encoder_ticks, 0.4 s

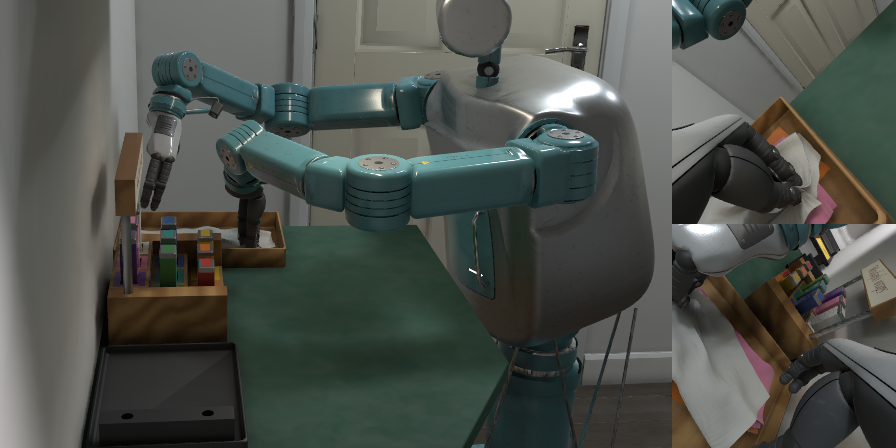R joints 96 28 -53 69 82 -81 -47, 690 -163 892, 22 -11 -97, 23 97 -6, 70, tips 15 4 124, 21 89 125, 4 89 125. L joints 104 10 -86 76 109 -62 -40, 535 -78 824, -1 0 -100, 18 98 0, 0, tips 12 -39 125, 21 -49 125, 2 -48 126. Torso joints 133. Base. Camera 883 1522 1416, -28 -90 -32, -96 29 4
3138,2366,1442,2829,2976,1127,1508,70,15,4,124,21,89,125,4,89,125,3230,2162,1066,2914,3286,1340,1592,0,12,-39,125,21,-49,125,2,-48,126,133,0,0,2048

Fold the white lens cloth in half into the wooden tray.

3138,2366,1442,2829,2976,1127,1508,70,15,5,124,21,89,125,4,89,125,3233,2161,1068,2916,3286,1339,1596,0,18,-69,112,19,-31,116,5,-37,120,133,0,0,2048
